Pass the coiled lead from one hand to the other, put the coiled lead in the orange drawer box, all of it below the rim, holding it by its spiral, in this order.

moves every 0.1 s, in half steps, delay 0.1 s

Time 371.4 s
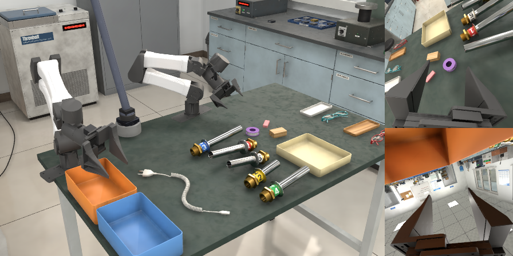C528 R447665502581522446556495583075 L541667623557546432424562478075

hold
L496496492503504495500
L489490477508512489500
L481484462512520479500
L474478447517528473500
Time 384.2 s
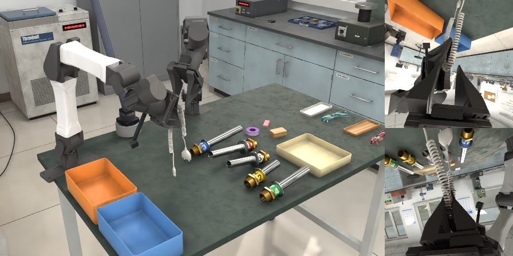C528 R490646533572543554440499580008 L492630535466565432589500455036

R468462487501532506500 L543518577504484498510
R457458484500540507500 L546520584504482498500
R448452480501546508500 L548518588504482498510
R439448476500552510500 L542516582504482498500
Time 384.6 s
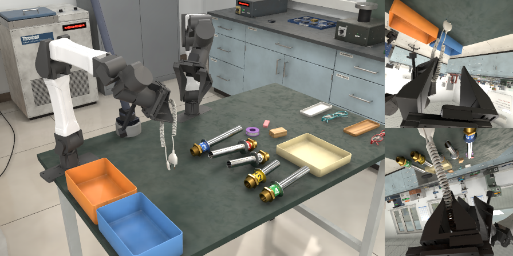C528 R484639531579546540457497590008 L499633549473567431593500464056

R431448473502556511500 L536512570504484498509
R423452470502560511500 L528508554503488500500
R419456469502562511500 L521506540503492500500
R412462469501562513500 L514504525500494500500
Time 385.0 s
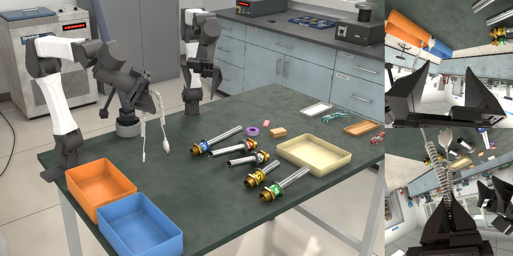C528 R472630526585552511491494599008 L506635562481569430596500473075

R407472468501562513500
R403480468502562514500
R403484468502562511500
R404494469502560511500
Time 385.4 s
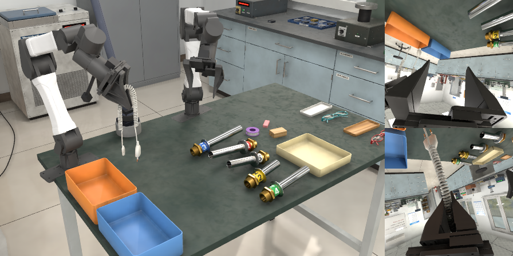C528 R455625520577559478532494595008 L508636565482569430597500475075

R408504471502556511500
R413520480504552512500
R420534492504544512500
R424550503505538511500
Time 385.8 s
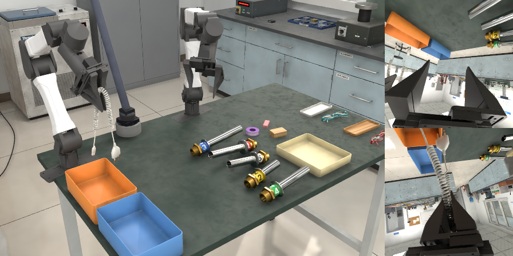C528 R437626515560565453564497577008 L508636565482569430597500475075

R430562512504530508500
R437576524504524508500
R442588537506516509500
R457598536509510509500
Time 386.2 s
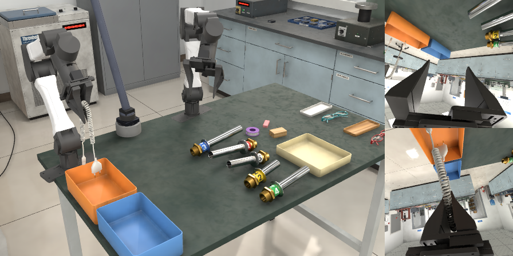C528 R424637517544571445579499562008 L508636565482569430597500475075

R478606524510506507500
R505612493513502509500
R529608459513502509500
R548602436513500509500
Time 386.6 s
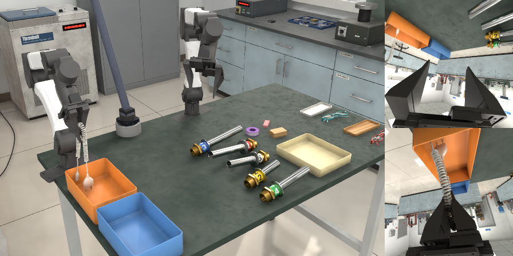C528 R418657521537577449581500558008 L508636565482569430597500475075

R555596426516500512500
R548590436518500513500
R534582456518502513500
R520572472516502512500
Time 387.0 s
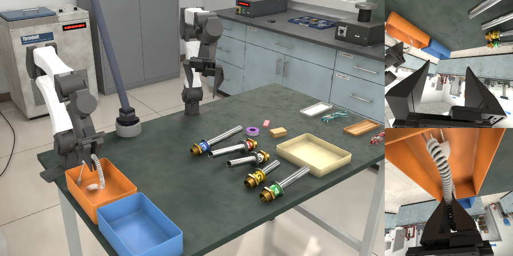C528 R428675509531584457581500558008 L508636565482569430597500475075

R512560484516500512500
R506546492513500509500
R502536494510500507500
R502526497507500505500
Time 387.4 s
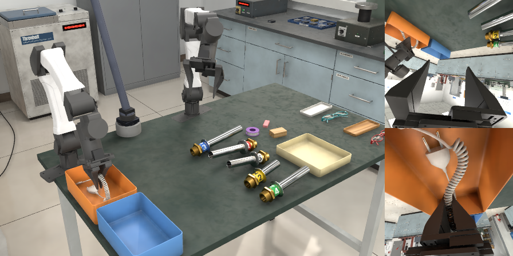C528 R431686505525590465582500558008 L508636565482569430597500475075

R501518498505500503500
R500510500503500502500
hold
hold
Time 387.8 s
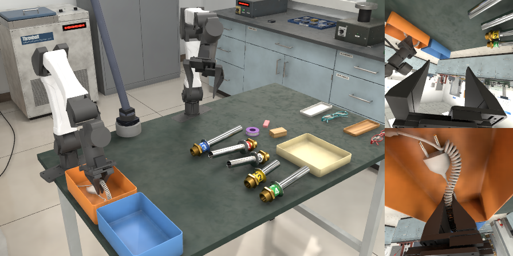C528 R431690505522592469582500558008 L508636565482569430597500475075

hold
R501500498500500500533
hold
hold
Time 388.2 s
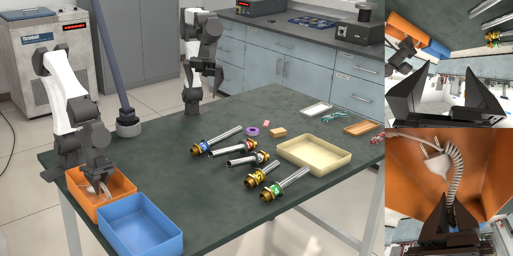C528 R431690505522592469582500558024 L508636565482569430597500475075

hold
R501496498
R500480500
R499462502
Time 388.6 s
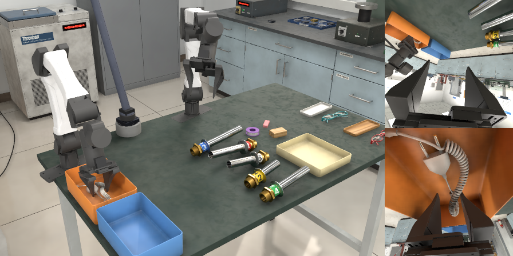C528 R431690505522592469582500558041 L508636565482569430597500475075

R498442503498500499500
R499428504495500497505
R495412507489500492500
R494400508482500487515
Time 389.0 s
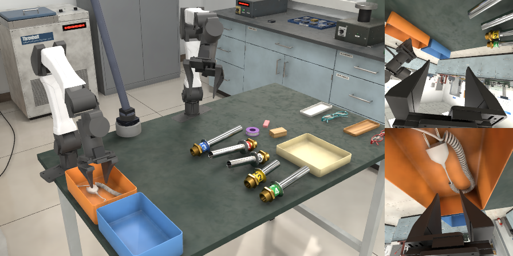C528 R431681505523592468581500558041 L508636565482569430597500475075

R492398511476500483500
R489410512474500481509
R490424510476500483500
R493438510479500488509
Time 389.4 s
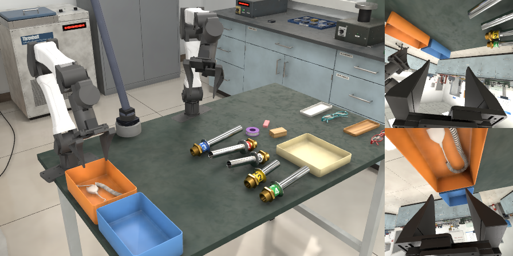C528 R430663507532583455581500558065 L508636565482569430597500475075

R495454507484500491500
R497468505490502493500
R499482502493500495500
R499492502
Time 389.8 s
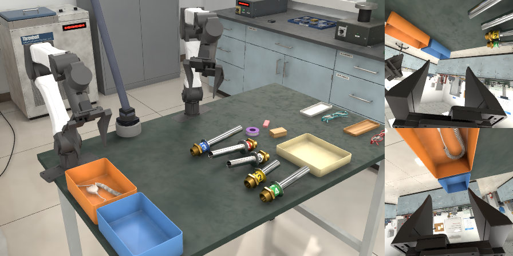C528 R429653508538575446582500558074 L508636565482569430597500475075

hold
hold
hold
hold
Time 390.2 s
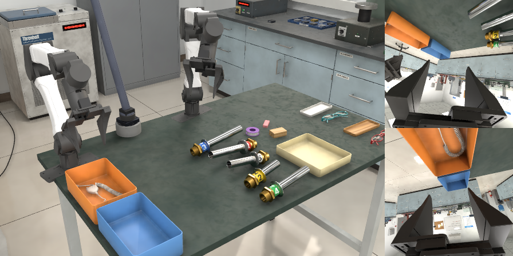C528 R429652508539574445581500558074 L508636565482569430597500475075

hold
hold
hold
hold
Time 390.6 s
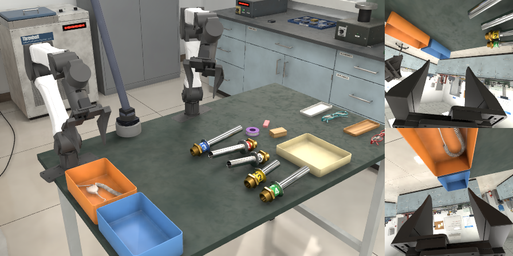C528 R429652508539574445581500558074 L508636565482569430597500475075

hold
hold
hold
hold
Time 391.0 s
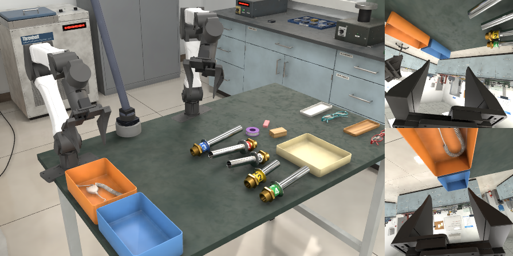C528 R429652508539574445581500558074 L508636565482569430597500475075

hold
hold
hold
hold
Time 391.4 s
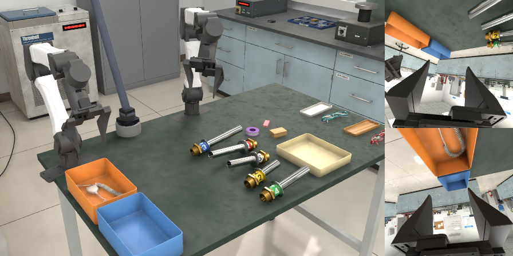C528 R429652508539574445581500558074 L508636565482569430597500475075

hold
hold
hold
hold
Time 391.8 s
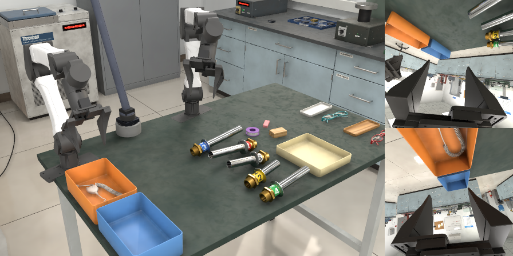C528 R429652508539574445581500558074 L508636565482569430597500475075

done
